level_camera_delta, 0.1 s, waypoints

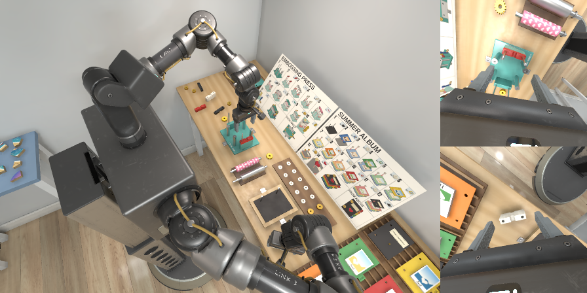R 197 948 155, 0 100 0, -96 -1 28, 86. L 83 857 670, 0 100 0, -85 0 -53, 80. Base. Camera 1027, -3 84 54, 100 4 0

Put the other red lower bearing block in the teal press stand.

R501499501500501500500 L467478532500460500505 B500500501
